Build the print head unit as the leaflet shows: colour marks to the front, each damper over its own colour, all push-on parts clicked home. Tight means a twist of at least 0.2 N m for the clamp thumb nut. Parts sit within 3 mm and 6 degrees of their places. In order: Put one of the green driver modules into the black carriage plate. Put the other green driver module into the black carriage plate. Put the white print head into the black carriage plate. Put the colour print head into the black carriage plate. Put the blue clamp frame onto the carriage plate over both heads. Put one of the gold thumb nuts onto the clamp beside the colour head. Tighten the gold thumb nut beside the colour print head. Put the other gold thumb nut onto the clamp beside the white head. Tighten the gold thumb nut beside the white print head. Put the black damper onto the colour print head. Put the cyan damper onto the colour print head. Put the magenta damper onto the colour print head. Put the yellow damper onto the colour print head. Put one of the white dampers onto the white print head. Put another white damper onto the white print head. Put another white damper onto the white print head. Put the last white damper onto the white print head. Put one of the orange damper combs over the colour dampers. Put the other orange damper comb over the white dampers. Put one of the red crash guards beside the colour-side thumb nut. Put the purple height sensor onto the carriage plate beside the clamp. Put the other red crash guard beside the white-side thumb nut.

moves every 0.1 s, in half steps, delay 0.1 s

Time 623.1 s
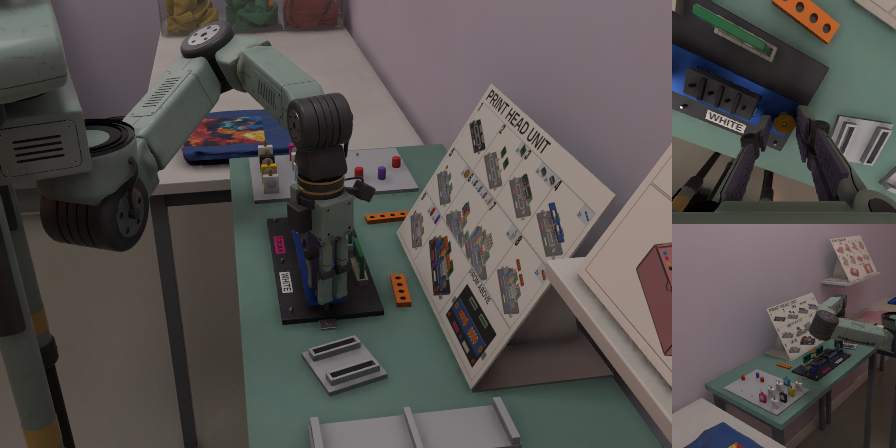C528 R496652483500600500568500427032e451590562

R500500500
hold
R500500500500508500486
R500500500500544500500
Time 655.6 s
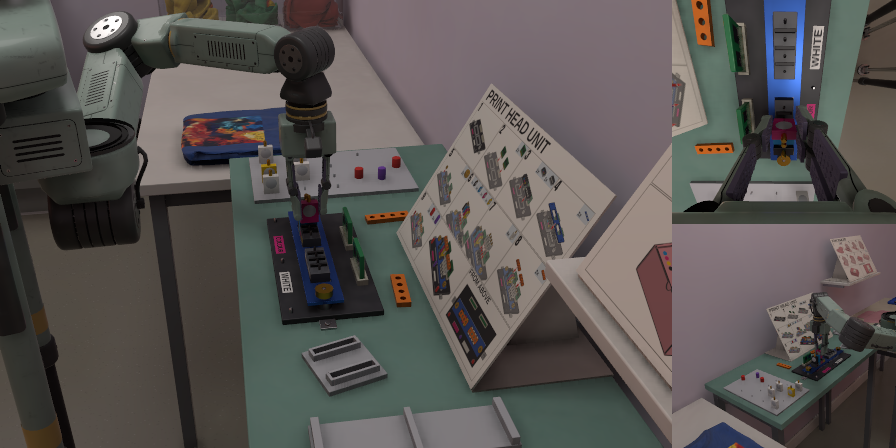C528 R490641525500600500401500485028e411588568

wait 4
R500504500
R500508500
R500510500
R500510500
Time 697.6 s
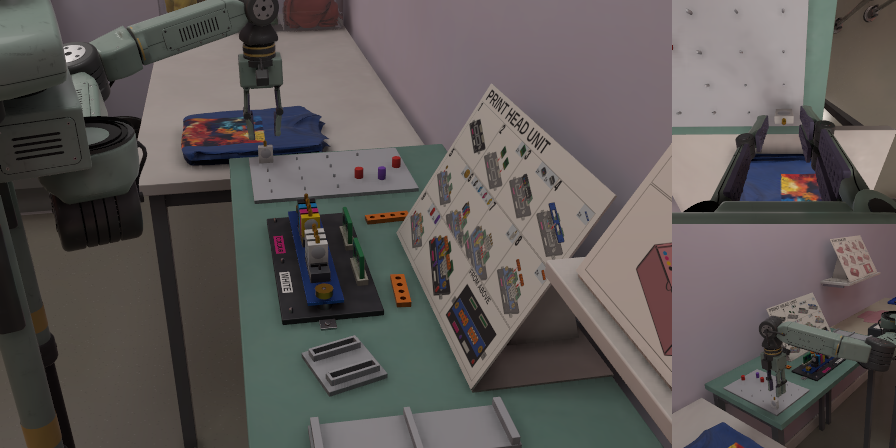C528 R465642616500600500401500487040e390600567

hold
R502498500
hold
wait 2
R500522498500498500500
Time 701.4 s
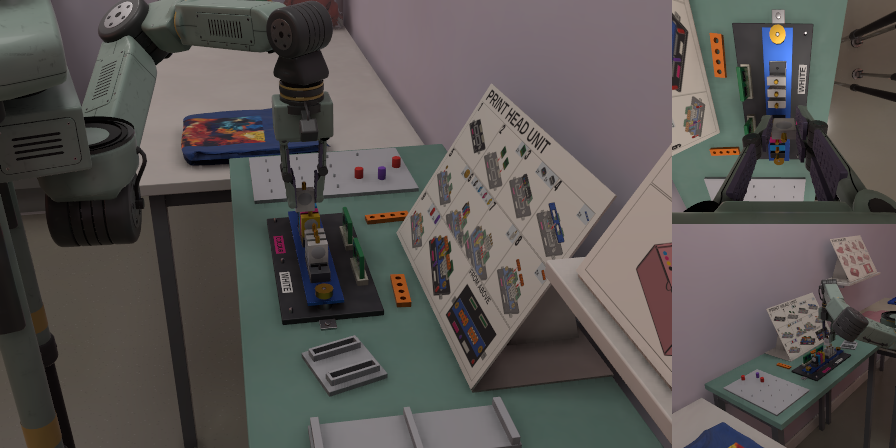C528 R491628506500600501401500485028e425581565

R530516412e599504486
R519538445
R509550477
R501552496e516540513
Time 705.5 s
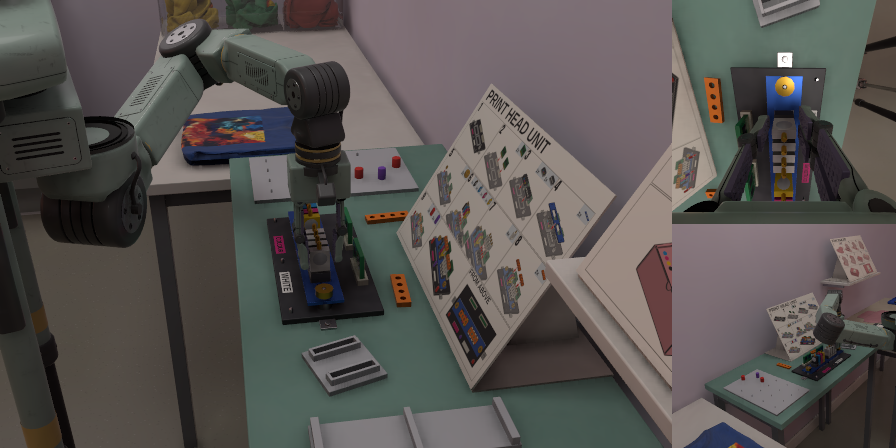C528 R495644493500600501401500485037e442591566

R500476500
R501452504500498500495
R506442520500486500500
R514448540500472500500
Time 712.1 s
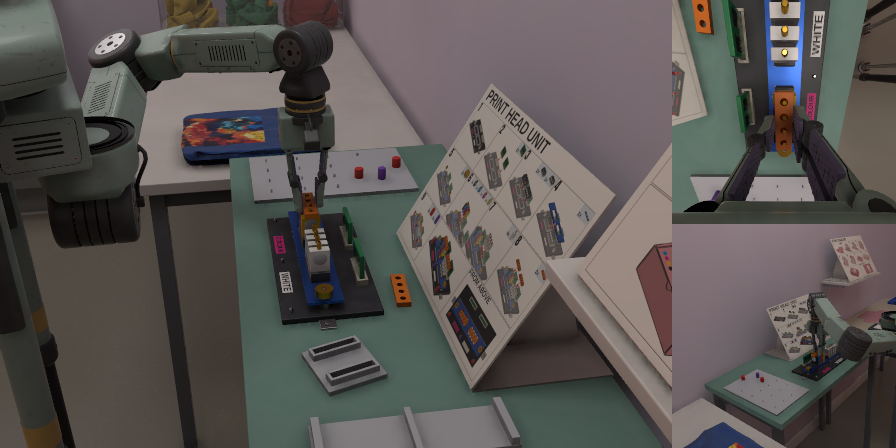C528 R490640529500600500401500486021e411596570

hold
hold
R500498500500500500510
R500496500502500500507
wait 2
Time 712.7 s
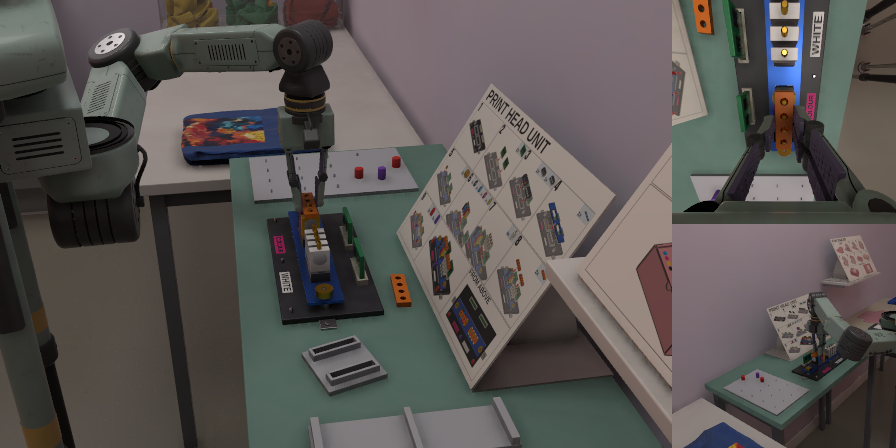C528 R490639529500600500401500486028e411595570

hold
hold
R502478500
R509458496498494500540
R536472485496472499540
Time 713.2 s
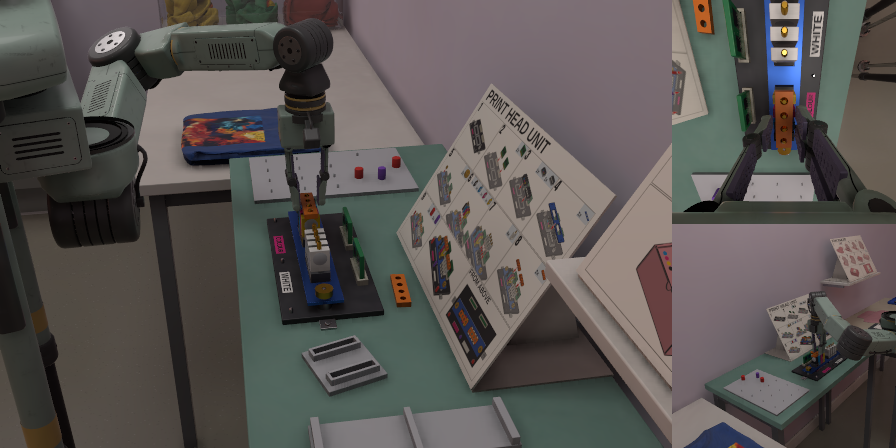C528 R490636530500600500401500485028e412593570

R566500475496450499540
R582518468494438499540
R583524466495436497540
R579526463495434495539e575506495
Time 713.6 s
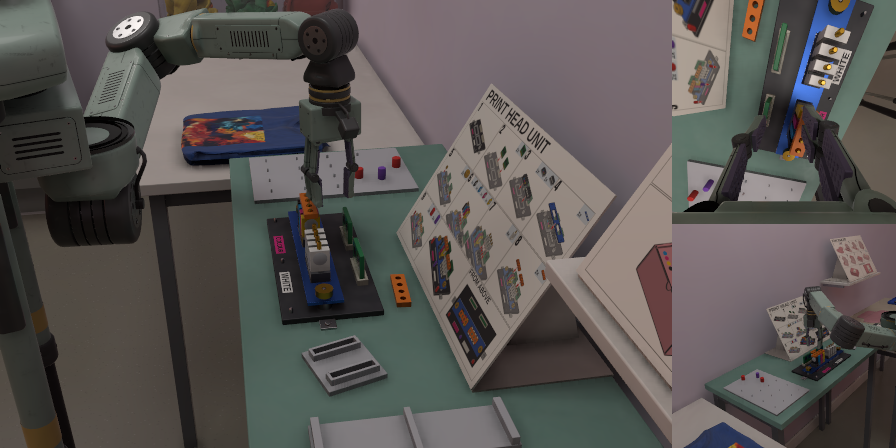C528 R504636524501600497413499451055e426586567

R577526461495434493500e572514496
R572528458495436493500e569518494
R562526456497436493500e567518491
R552528445497434493500
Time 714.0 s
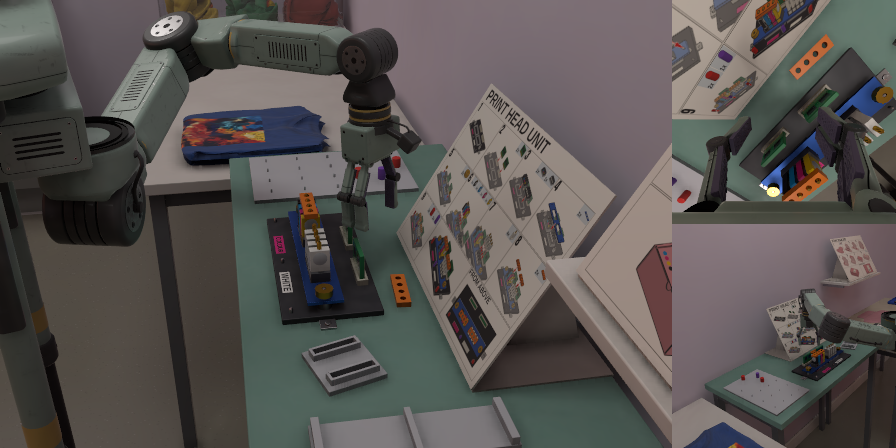C528 R519642515506600496445500417089e441590566

R539528439498436491500e552506486
R517528426500436492500e550508486
R500528420499438494500e544498483
R494532440499456496500
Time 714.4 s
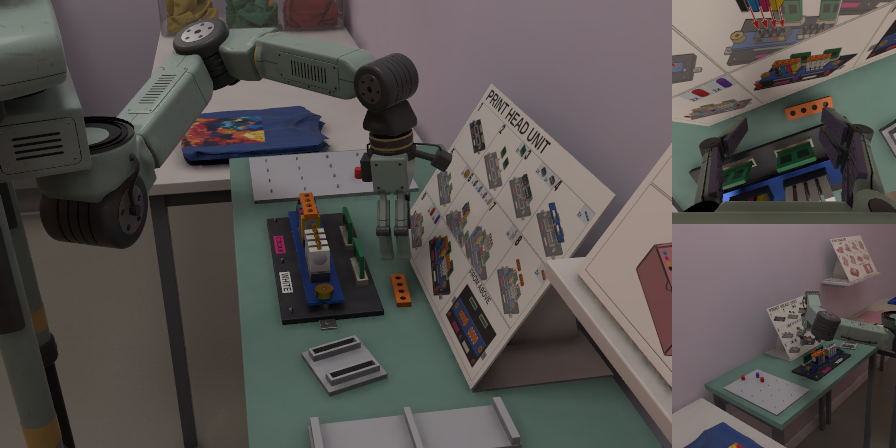C528 R525648501512599499489500401089e452590562

R497534467499476496500
R498524487498490498500
hold
hold
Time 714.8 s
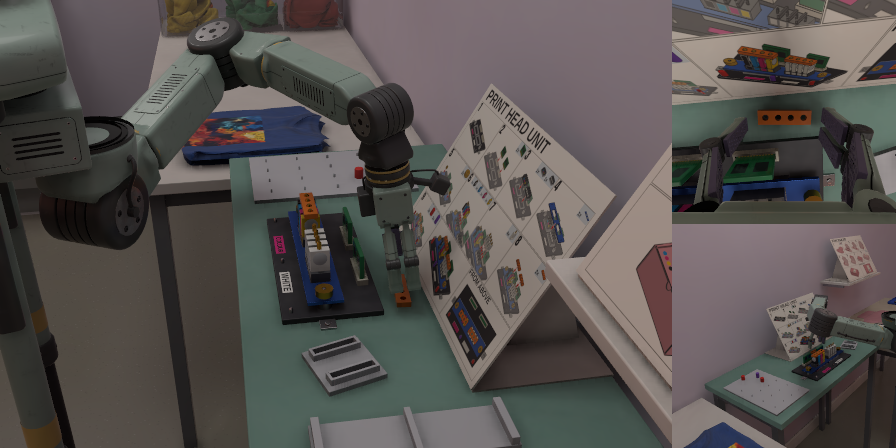C528 R525653495514599501506500400089e455589560

hold
hold
R500514500
R500528500
R500532500
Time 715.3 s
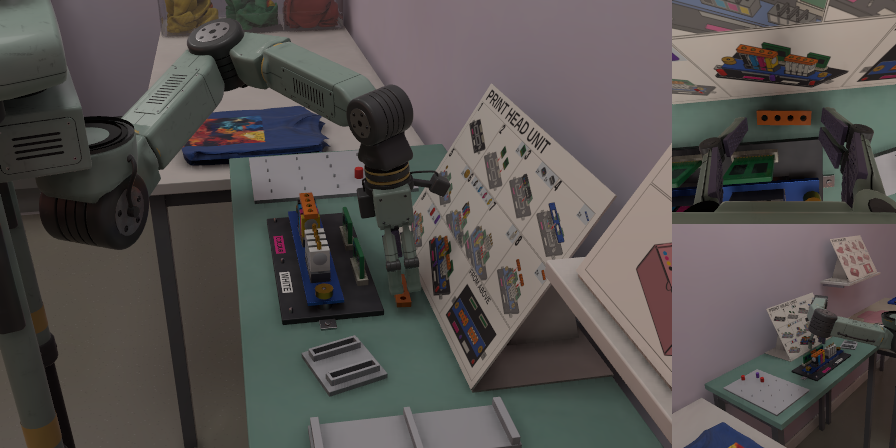C528 R525655495514599501506500400089e455591561

R500528502500498500480
R500518500
R500508500
hold
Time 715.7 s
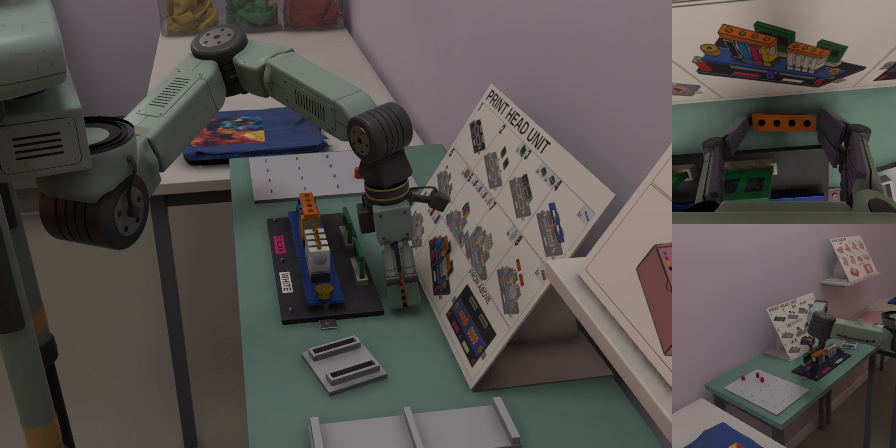C528 R525660495514599501507500400080e455592561

hold
hold
hold
R498478502
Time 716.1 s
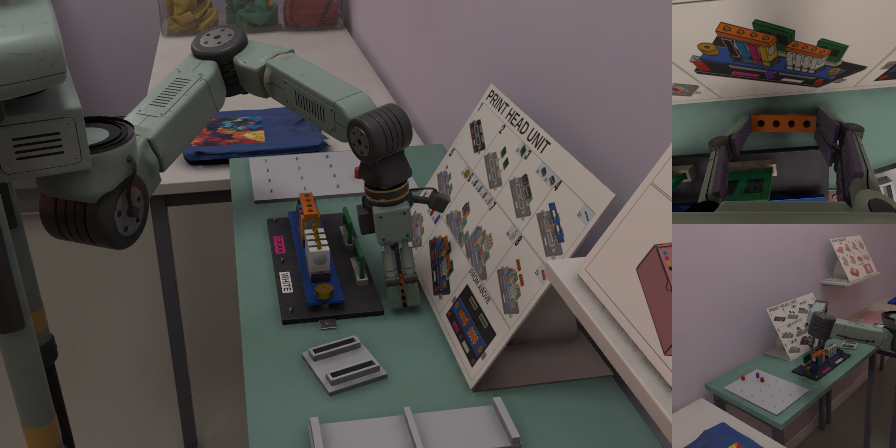C528 R525660495514599501507500400079e455592561

R493454503
R478436506e477484503
R460432508500498500500e471502514
R440436514500494500500e453502519
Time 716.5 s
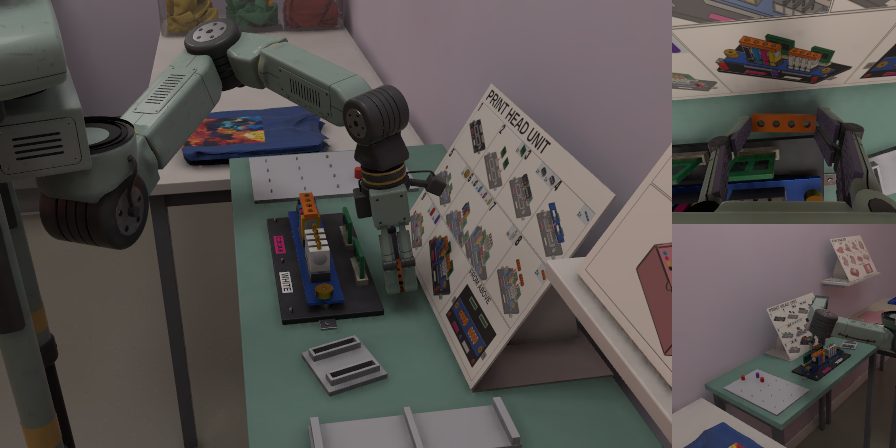C528 R521650496514599501507500400079e450590563

R425440517502494502500e439490518
R418440520502494502500
R418444520500494502500
R418456520500492502500
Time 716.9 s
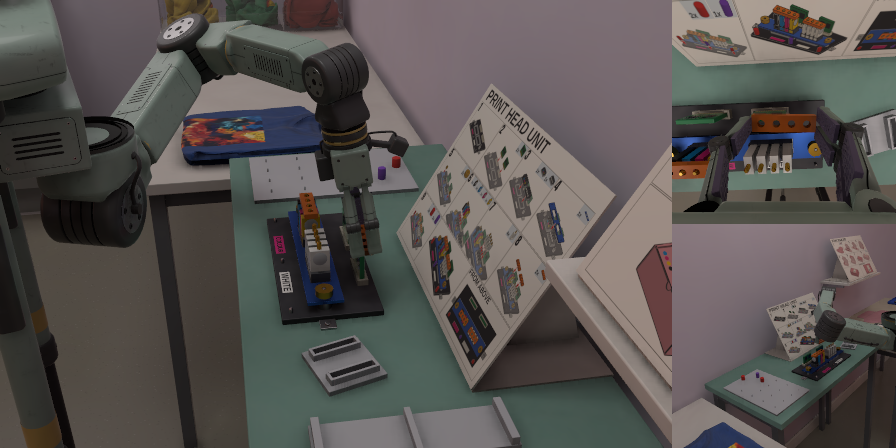C528 R506636500515599502511500401079e435587566

R427478516
R453506511500496502500
R483526505
R498524502
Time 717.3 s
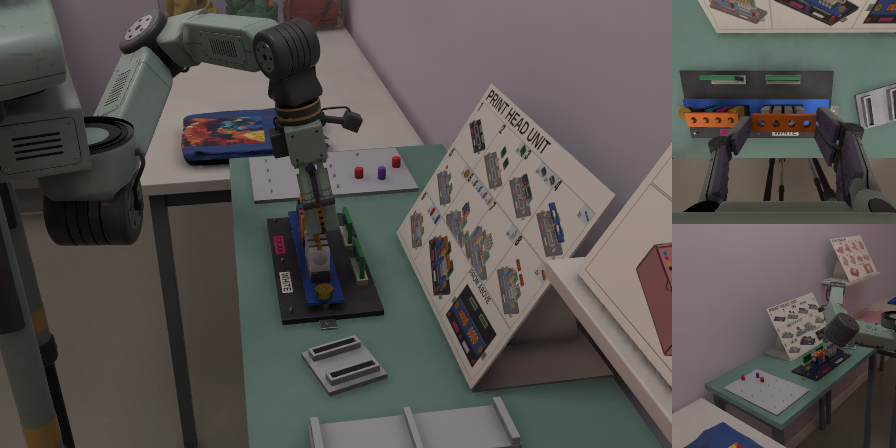C528 R493634503515599502515500401079e425589568

R500512500
hold
hold
hold
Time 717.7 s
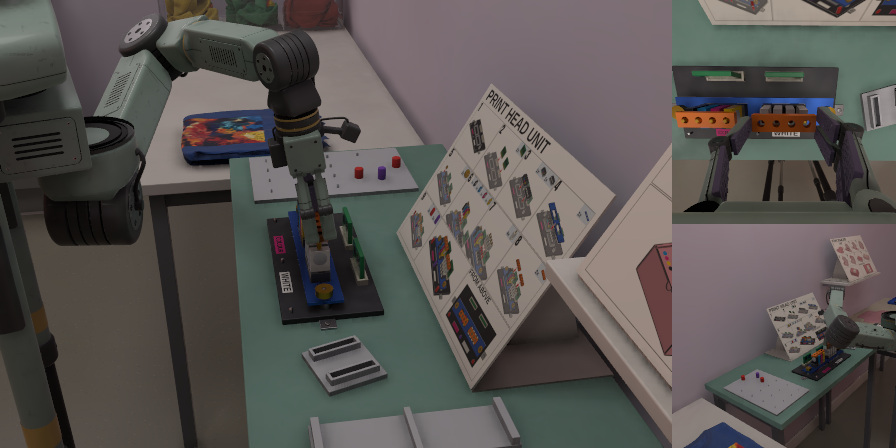C528 R493636503514599502515500401079e425589568

hold
R498504500
R498508500500500498500
R498508500
R500508500
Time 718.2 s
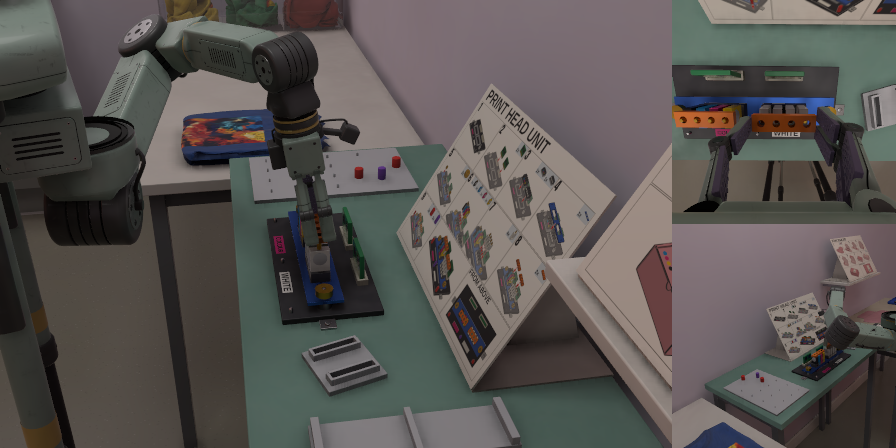C528 R493637503515599502515500401079e425590569

R500510500
R500510500
R500508500
R500510500
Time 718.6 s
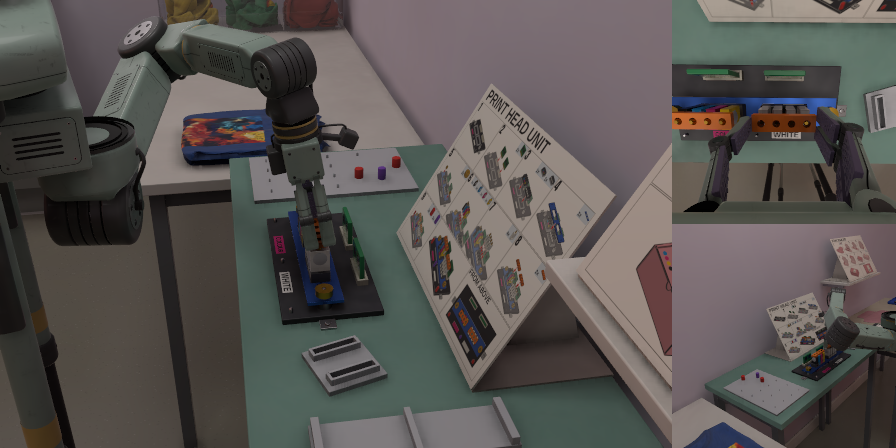C528 R493639503515599502515500401079e425591569

R500510500
R500510500
R500508500
R500498500
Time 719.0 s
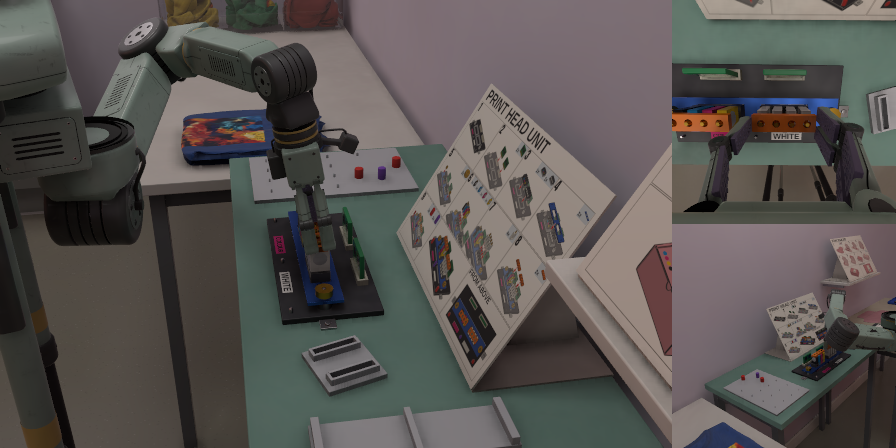C528 R493640503515599502515500401079e425591569

hold
hold
hold
hold
hold
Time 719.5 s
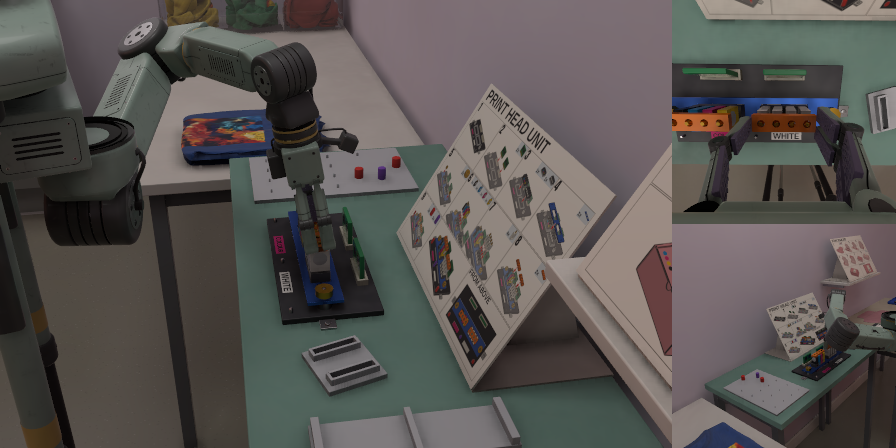C528 R493640503515599502515500401079e425591569

R500498500500500500510
R500496500500500500508
hold
hold
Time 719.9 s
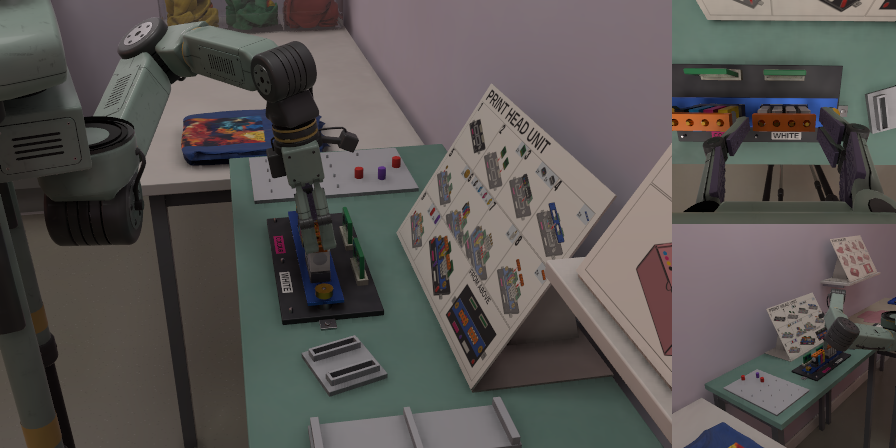C528 R493640503515599502515500401087e425591569

hold
hold
R500476500
R502454509500500500460
R508460540502502502460
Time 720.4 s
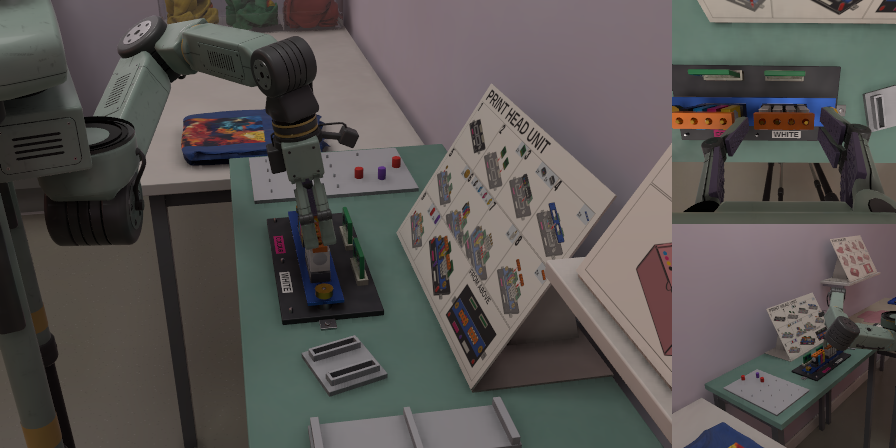C528 R493635503515599502515500401086e424589568

R515484577501504504460
R522502602499504506460
R522512611499506506460
R523516609501506504464
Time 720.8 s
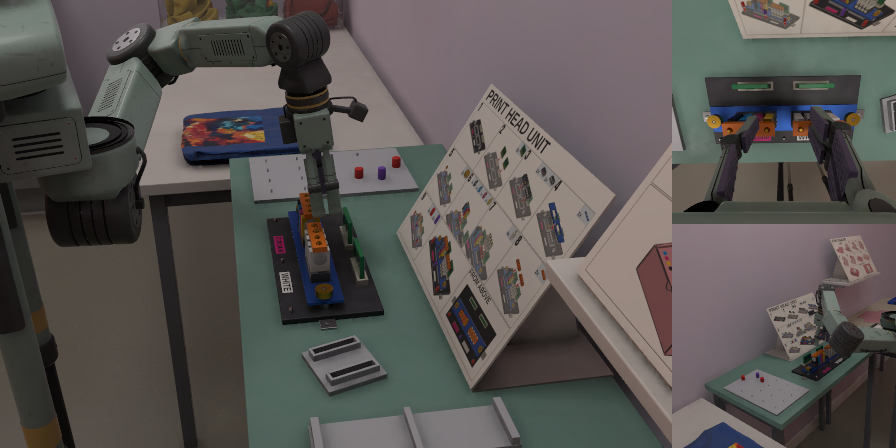C528 R497634522511599501511499401054e418596571

R522518613501506504500e467506501
R522518611501506504500e474494497
R522516613501504504500
R522518613501506504500
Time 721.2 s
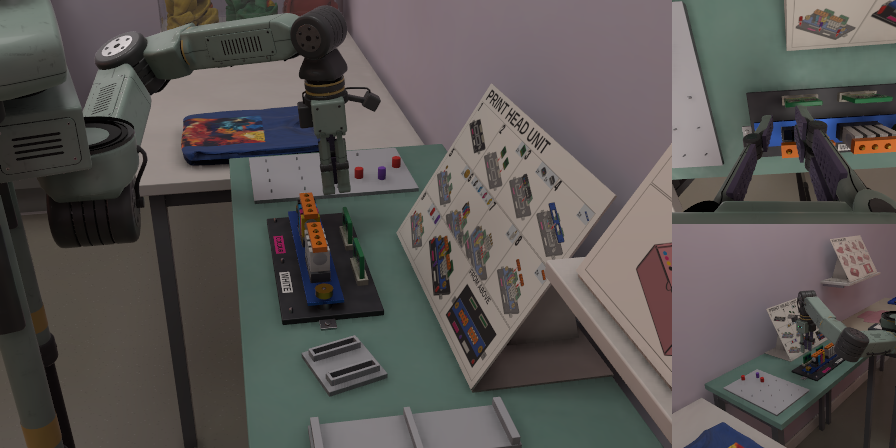C528 R502637545508600500507499400027e413598571

R524518613501506504500
R523516609503506505500
R523516609503506505500e517484497
R524518611e521480496
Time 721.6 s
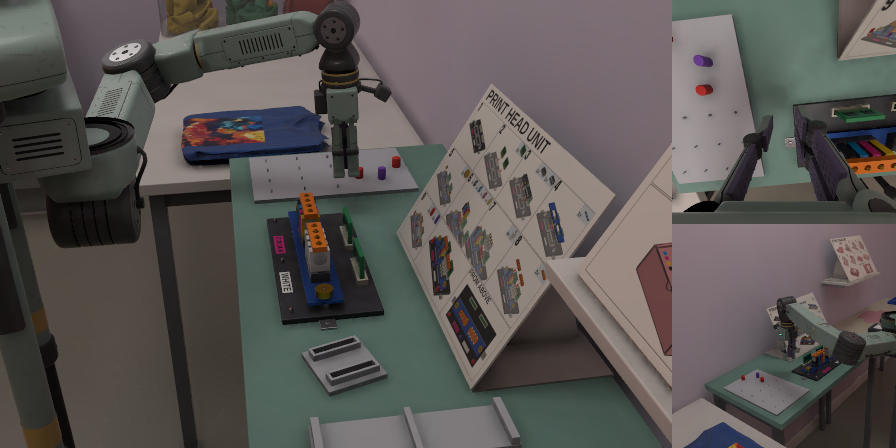C528 R507641569504600499503499400027e416599572

R523516609504504503500
R522516611503506505500
R522518602501506504500
R517526575502504502500
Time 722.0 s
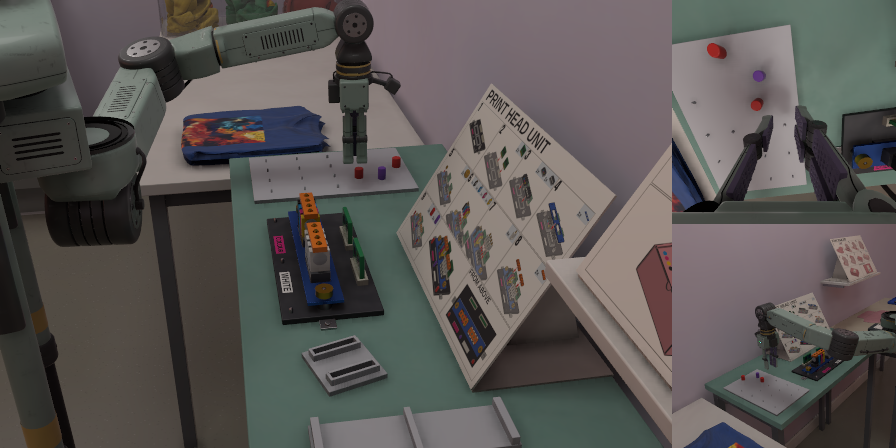C528 R511644592500600499499499400027e424600571

R511532545
R506522520
hold
hold
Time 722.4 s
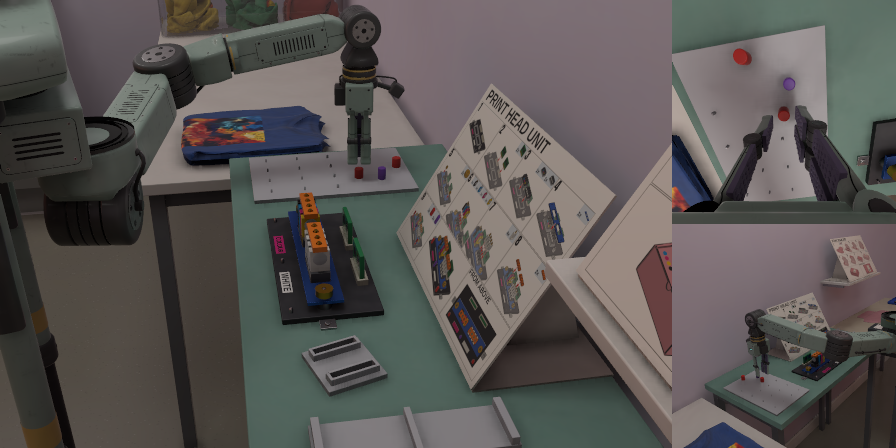C528 R513649598500600499498499400027e427602572

hold
hold
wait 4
R500514500
R500528500
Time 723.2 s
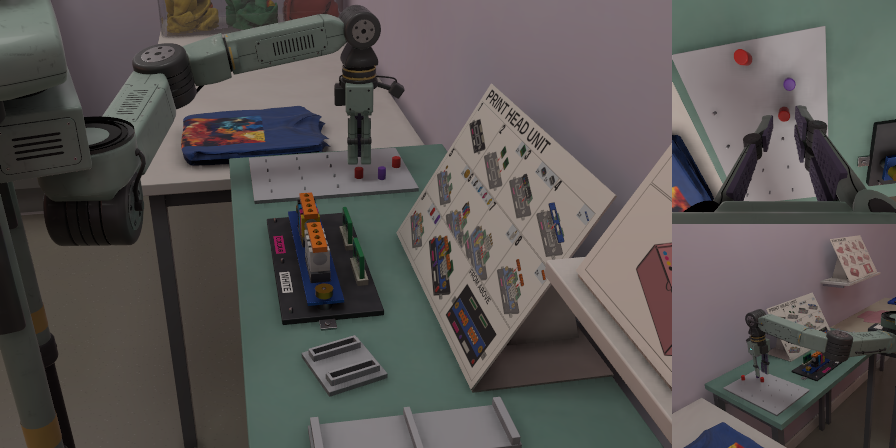C528 R513649598500600500498500400027e427602572

R500532500
R500526500500502500481
R500516500
R500510500
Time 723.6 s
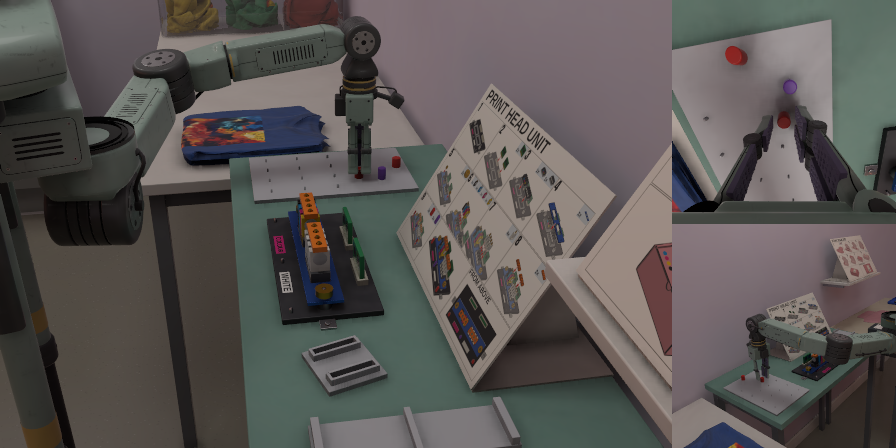C528 R513655598500600500497500400026e426605572

hold
hold
hold
hold
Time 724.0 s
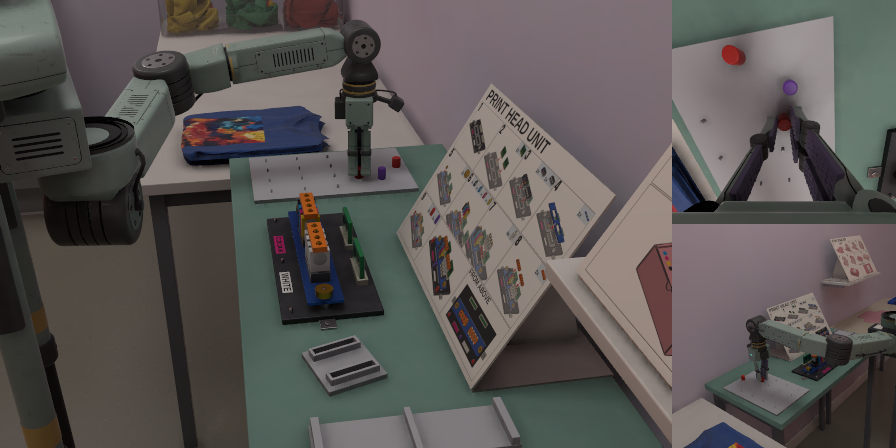C528 R513656598500600500497500400016e426605572

R495478493
R485458483
R464462456
R443480429
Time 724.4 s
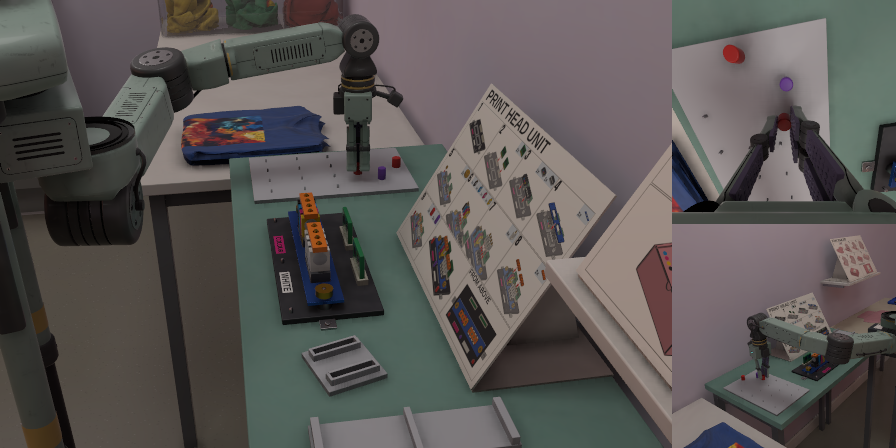C528 R511650595500600500497500400015e422602572

R431492416
R431494416
R430496414
R432494415
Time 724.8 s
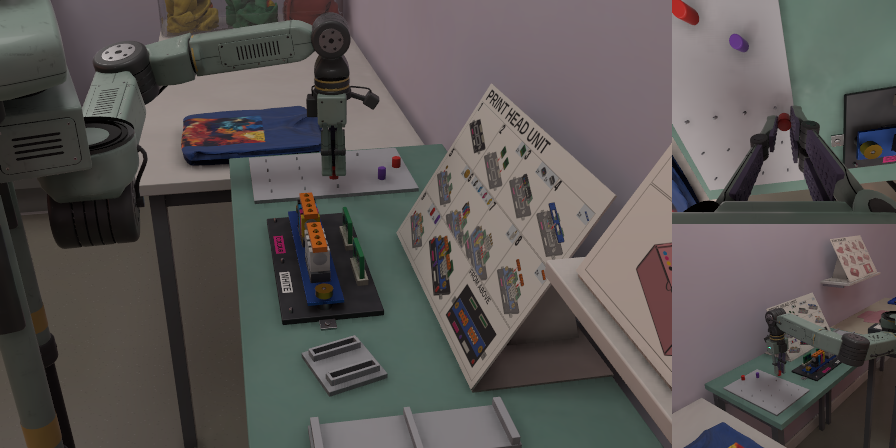C528 R496648578501600501497501400015e405600571

R432494415
R432494415
R432496415
R436500422e448504483
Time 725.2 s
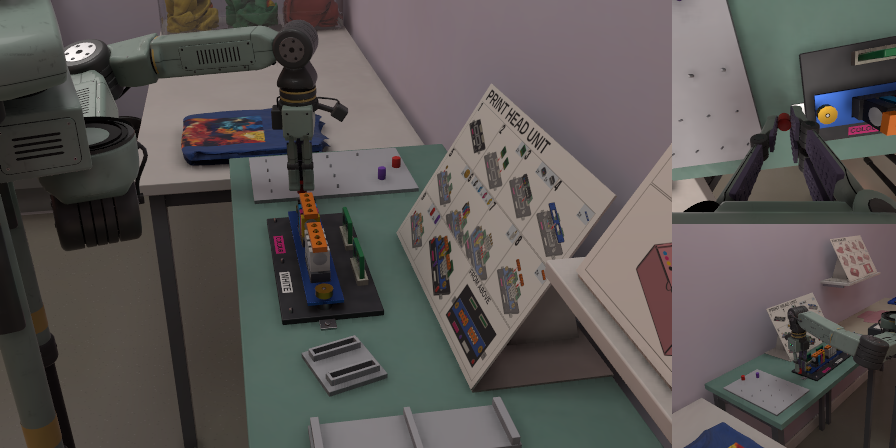C528 R482647560501600501497501400015e391599567

R456516444
R477528471
R492524488
R497510495
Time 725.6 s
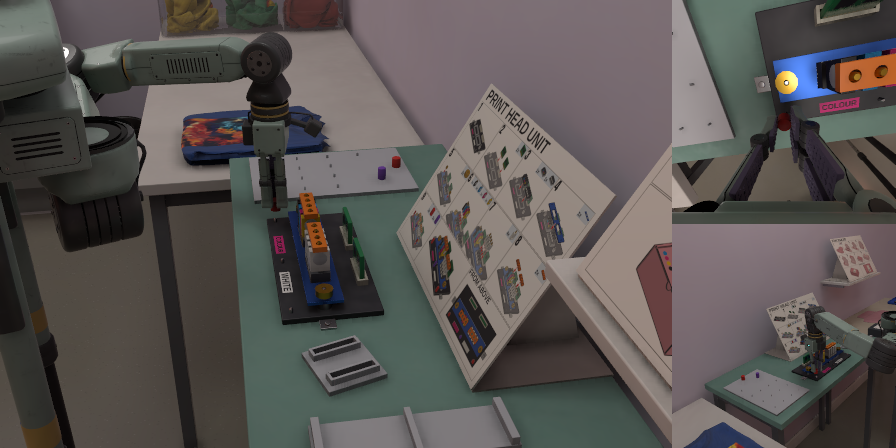C528 R474651550500600500497500400015e385601566

R500502500
hold
hold
hold
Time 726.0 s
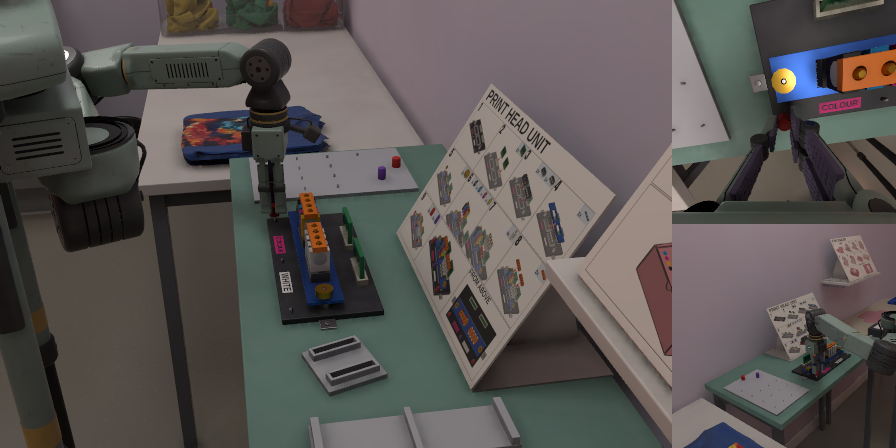C528 R474651550500600500497500400015e385602566

hold
R502502500
R502506500
R502508500
R500510500
R500512500
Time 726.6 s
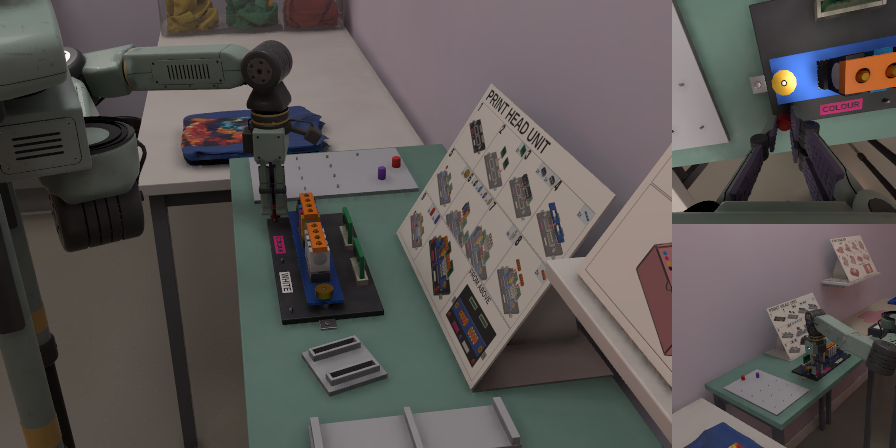C528 R474653550500600500497500400015e385602566

R500512500
R500510500
R500510500
R500512500
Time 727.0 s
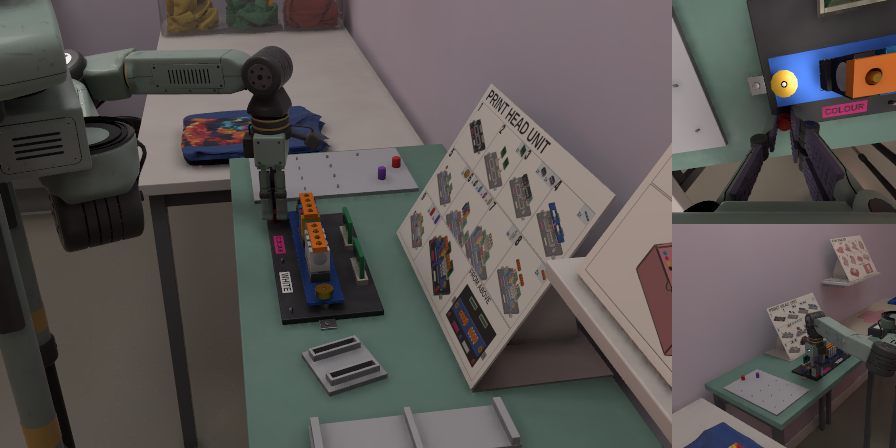C528 R474655550500600500497500400015e385603566

R500516500
R500520500
R500522500
R502500500
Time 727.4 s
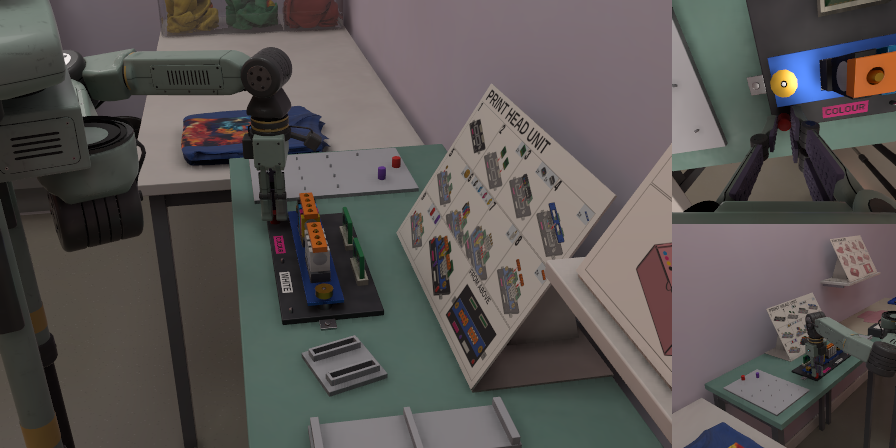C528 R474655550501600500497500400015e385603566

R502498500
hold
hold
hold
